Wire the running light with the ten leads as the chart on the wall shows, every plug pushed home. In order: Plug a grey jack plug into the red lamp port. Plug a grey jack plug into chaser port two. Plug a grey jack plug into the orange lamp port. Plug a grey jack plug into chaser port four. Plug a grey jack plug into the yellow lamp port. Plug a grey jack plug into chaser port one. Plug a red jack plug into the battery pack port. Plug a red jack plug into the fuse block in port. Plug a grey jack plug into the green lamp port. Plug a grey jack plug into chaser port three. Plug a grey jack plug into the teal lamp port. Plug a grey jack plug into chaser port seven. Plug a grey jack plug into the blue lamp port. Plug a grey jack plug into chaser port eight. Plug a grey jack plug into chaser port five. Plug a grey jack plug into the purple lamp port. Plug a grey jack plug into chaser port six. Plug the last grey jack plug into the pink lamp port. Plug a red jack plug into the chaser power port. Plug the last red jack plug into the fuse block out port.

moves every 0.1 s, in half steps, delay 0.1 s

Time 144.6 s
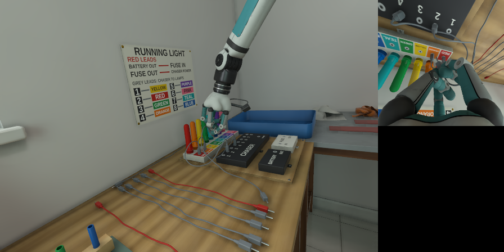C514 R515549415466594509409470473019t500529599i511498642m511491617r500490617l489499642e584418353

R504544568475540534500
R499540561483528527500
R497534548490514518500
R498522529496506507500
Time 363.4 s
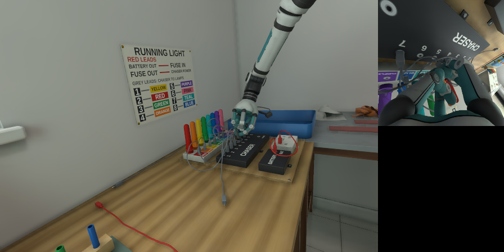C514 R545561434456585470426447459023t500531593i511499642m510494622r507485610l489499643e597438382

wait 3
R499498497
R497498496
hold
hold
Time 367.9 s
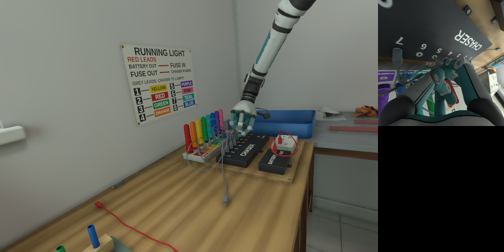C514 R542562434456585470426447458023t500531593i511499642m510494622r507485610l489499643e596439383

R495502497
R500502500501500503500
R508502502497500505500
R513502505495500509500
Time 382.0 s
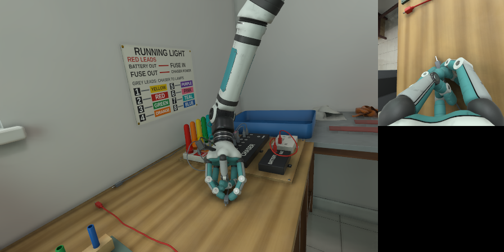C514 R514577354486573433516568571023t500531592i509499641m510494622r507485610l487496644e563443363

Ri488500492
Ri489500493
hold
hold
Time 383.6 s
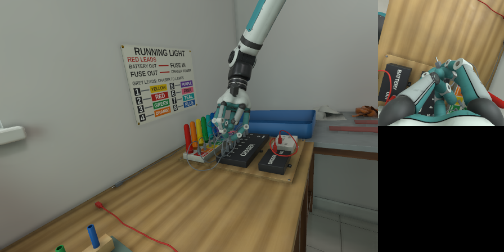C514 R526543388466590474455509589023t500531592i508499641m509494622r507485610l486497645e592412350

R531472590556460515500
R530476591556462510500
R531484594556464506500
R530490596555466500500
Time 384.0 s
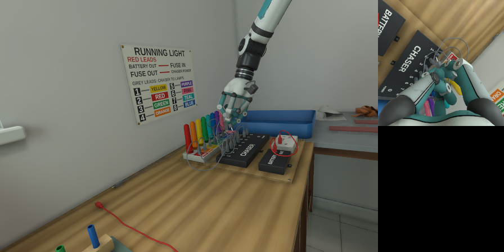C514 R532538409462592502432471568023t500531592i508499641m509494622r507485610l486497645e598409347

R527496601550468496500
R527504606547472494500
R527514610535480494500
R524522615522488494500
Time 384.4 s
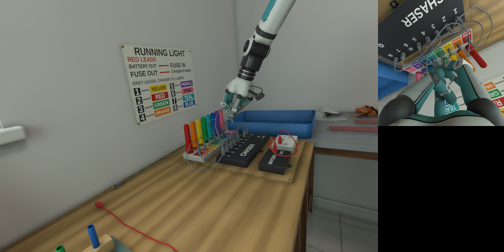C514 R537538429462590522420456542023t500531592i508499641m509494622r507485610l486497645e598411351

R520534618
R515548615
R506560601
R497566585
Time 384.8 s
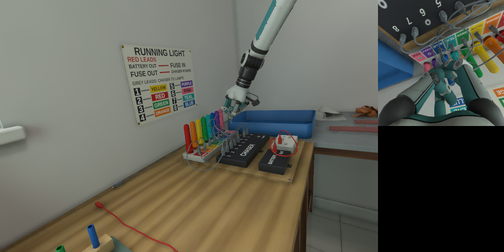C514 R541547454464589526418456536023t500531592i508499641m509494622r507485610l486497645e596421366

R490564556
R486554529
R488532509
R493514501
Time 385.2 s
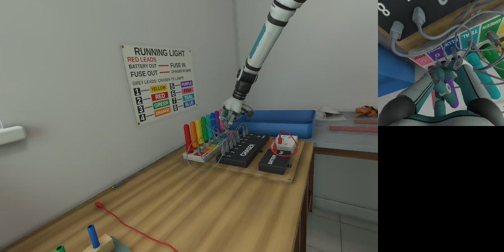C514 R538560465464589526418456537023t500531593i508499641m509494622r507485610l486497645e592436379

R497504496502500501500
R499500497502500501500
hold
hold
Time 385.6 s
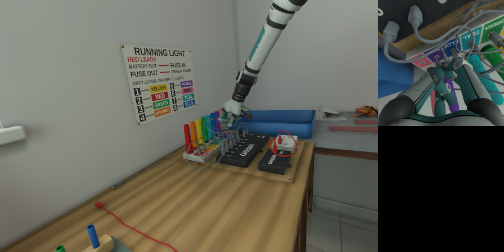C514 R538561465463589527418455536023t500531593i508499641m509494622r507485610l486497645e592437379

hold
hold
hold
R500498496
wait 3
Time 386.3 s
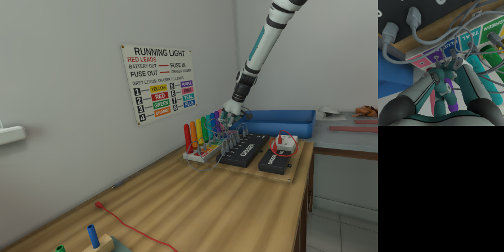C514 R538561465463589527418455536023t500531592i508499641m509494622r507485610l486497645e592437379

hold
R499498502500502500500
R496498503499504502500
R495500504
R498502504
R498504504
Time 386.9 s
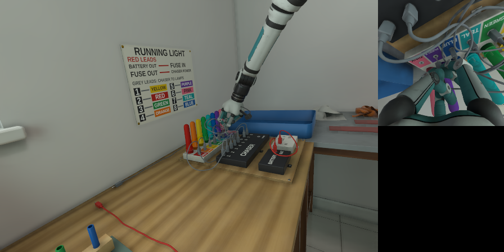C514 R537561466463589527419455538023t500531593i508499641m509494622r507485610l486497645e592437379

R498504504
R498502504
R499502502
R501502498501500503500
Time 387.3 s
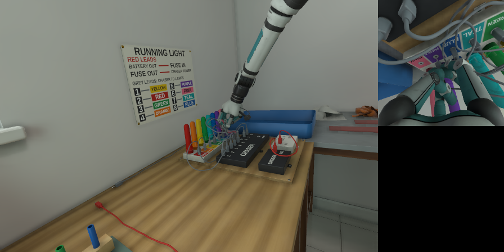C514 R536562467463589527419455538023t500531592i508499641m509494622r507485610l486497645e591439380

R506502494503500506500
R510500490507500508500
R513500489509500509500
R512502491507500508500
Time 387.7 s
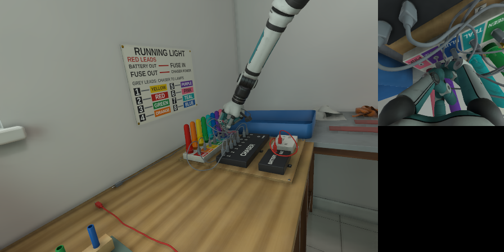C514 R537563466459586530421450537023t500531593i508499640m509494622r507485610l486498645e593437380

R510504494503500506500
hold
hold
hold
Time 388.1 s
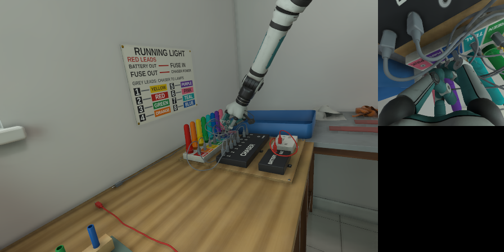C514 R539563465456584532423446535023t500531592i508500640m509494622r507485610l486499645e594437380

Ri487502491l513501494
Rl514501492
hold
hold
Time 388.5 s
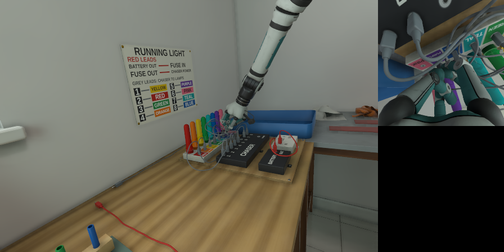C514 R539563465456584532423446535023t500531592i508500640m509494622r507485610l486499645e594437380

hold
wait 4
R502504496
R502506496
R501510498
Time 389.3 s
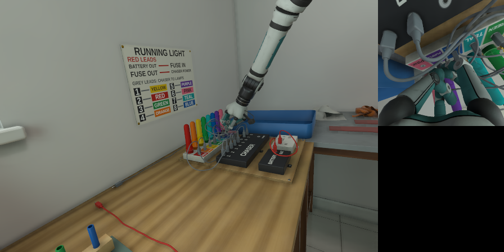C514 R539563465456584532423446535023t500531592i508500640m509494622r507485610l486499644e594437380

R501512498
R502512496
R502508496
hold
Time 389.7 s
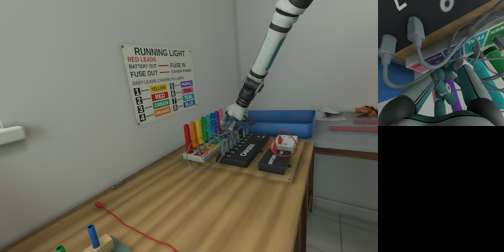C514 R539565465456584532423446535023t500531593i508501640m509494622r507485610l486500644e593438381

hold
hold
Ri506498500l494497500
hold
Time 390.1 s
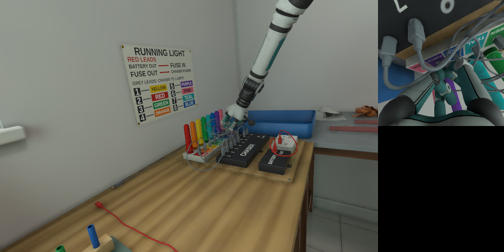C514 R539565465456584532423446535023t500531592i509501640m509494622r507485610l486501643e593438381

Ri506498500l494497500
R502498501i507498500l494497500
Ri509496504l495497501
Ri505496504l499497502
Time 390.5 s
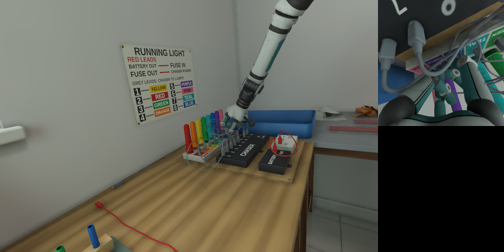C514 R539566465456584531423447535023t500531593i516498639m510494622r507485610l479497643e593438381

Ri500498503r506498489l502498502
Ri498499502l503498502
Ri498499502
Ri500499503
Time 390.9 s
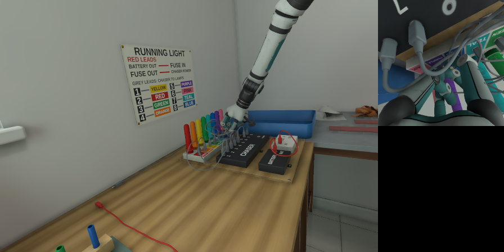C514 R539566465456584532423447535023t500531592i518495645m510494622r507485610l480494646e593438381

Ri501499502
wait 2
R498492499496502495500
R496484503490506490500
R494480503484506487500
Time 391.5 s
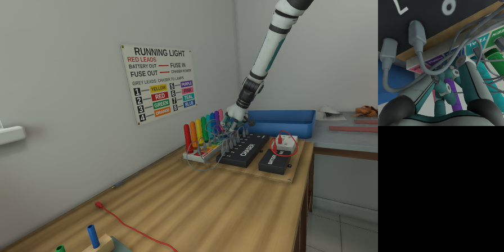C514 R539566465457585531423448537023t500531593i519494646m510494622r507485610l480494646e593438381

R495478504481508485500
R497478505480508482500
R498482504484508484500
R501488503488506489500
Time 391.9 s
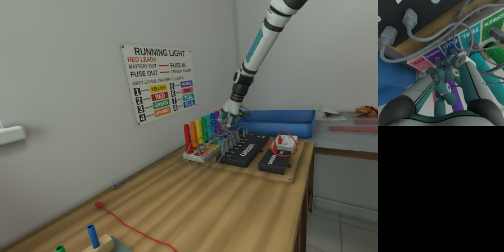C514 R538562466468592521420462547023t500531592i519494646m510494622r507485610l480494646e591439381

hold
hold
hold
Ri496501501l504501501
Ri493502500l507502500
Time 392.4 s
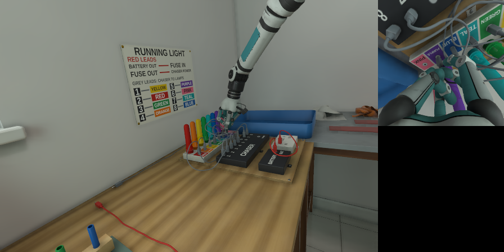C514 R538560466473595517420469551023t500531593i519494646m510494622r507485610l480494646e590441381

hold
Ri491503497l509503497
Ri490503496l510503496
Ri490503496l510503496
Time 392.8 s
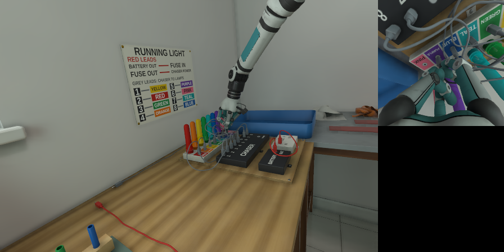C514 R538560466473595517420469550023t500531592i512496646m510494622r507485610l487496646e590441381

Ri490503495l509503496
Ri489503495l510502496
Ri488502493l511502495
Ri486501492
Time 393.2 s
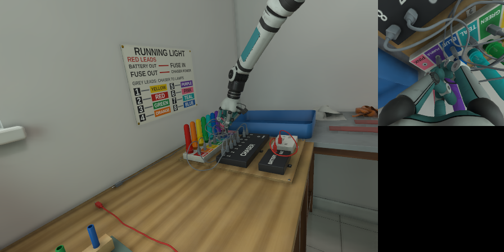C514 R538560466473595517420469550023t500531593i509498646m510494622r507485610l491498646e590441381

Ri485500491
Ri485499491
hold
R498502499
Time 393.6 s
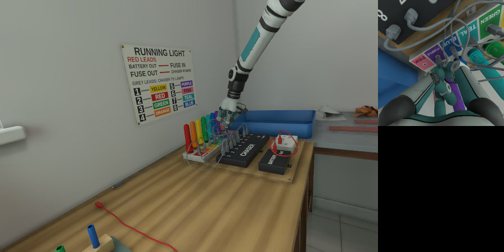C514 R538560466473595517420469550023t500531592i508498646m509494622r507485610l491498646e590441381

R498506499499500497500
R501510498
R502516496i490503494
R504520497i487503492
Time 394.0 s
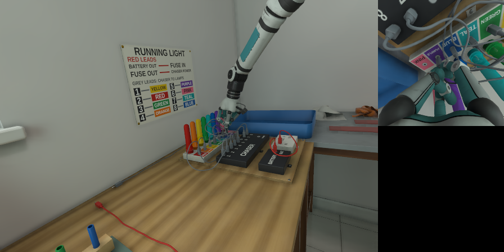C514 R538561466474595517419469551023t500531592i508498645m509494622r507485610l491500646e589441381

R505522496i486502491
R505524496i485499491
R504526493i484496490
R506526494i484495491
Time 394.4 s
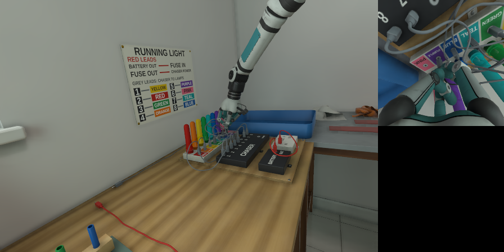C514 R539561466474595517419469550023t500531592i508501644m509494622r507485610l491503645e589441381

R506526497
R506522497
R505516496i491500497
Ri490497498
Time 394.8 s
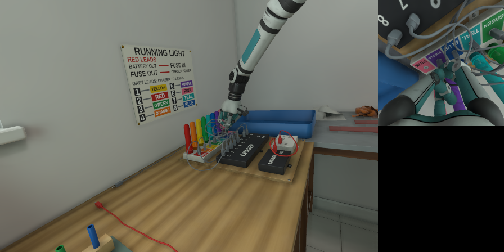C514 R539562466474595517419469550023t500531592i508500644m509494622r507485610l491504645e590441381

Ri490495498
Ri489493497
Ri487493495
Ri486494493
hold
R504516497
R504510497
R504506497
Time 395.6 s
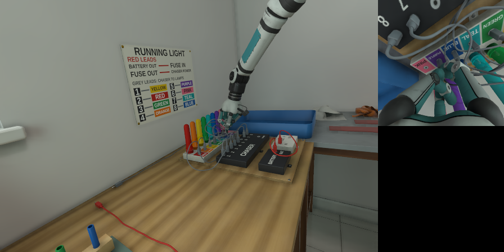C514 R539562465474595517419469550023t500531592i507500644m509494622r507485610l490504646e590441381

R504500497
R505496498
Ri490503494
R504498497i488506491
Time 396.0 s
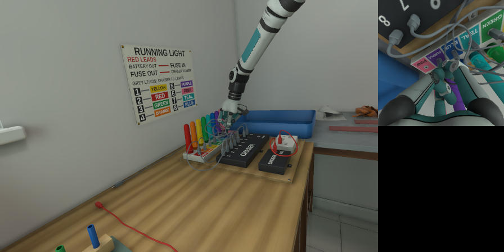C514 R539562465474595516419470551023t500531593i506496645m509494622r507485610l490502646e590441381

Ri488509491
Ri488509490
Ri505501500l493498501
Ri507499500
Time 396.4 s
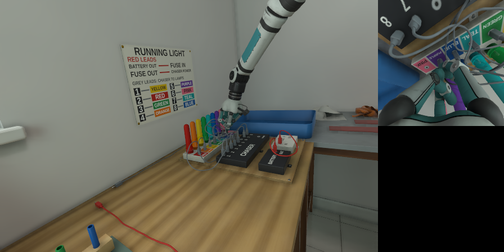C514 R539562465475595516419470551023t500531592i506498644m509494622r507485610l490503646e590441381

hold
Ri506497500l494496500
Ri508496502l495495501
Ri507497502l496494500
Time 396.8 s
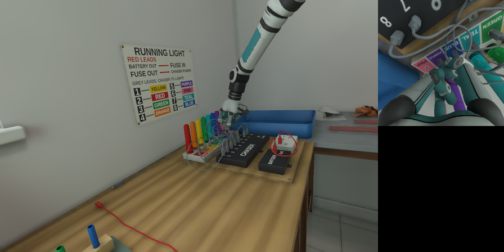C514 R539562465475595516419470551023t500531593i513496644m510494622r507485610l483499646e590440381

Rl498496500
hold
Ri501500501l500499500
Rl500499500
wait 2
R502486496
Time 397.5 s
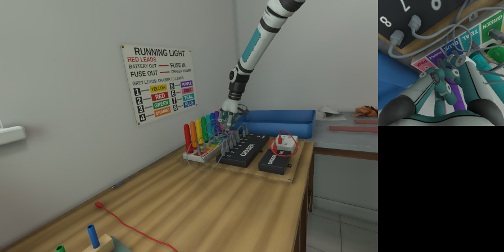C514 R539562465475595516419470551023t500531592i520494647m510494622r507485610l481494646e590441381

R501468489501494498500
R497446471502478492500
R490430451503462486500
R479428434505450482500
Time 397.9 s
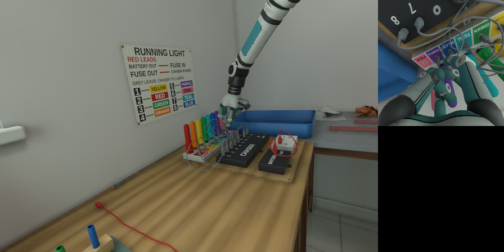C514 R539554461476596515413472541023t500531592i520494647m510494622r507485610l481494646e590436378

R470436422508442481500
R459446416509440480500
R453452415510440478500
R447460414511438479500
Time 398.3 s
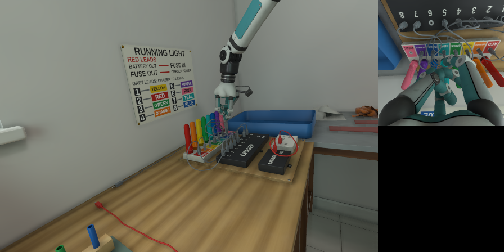C514 R530540443486598513401487494023t500531592i520494647m510494622r507485610l481494646e587423363

R444468415512438482500
R439474416512440482500
R435480419514440483500
R431486421516440484500
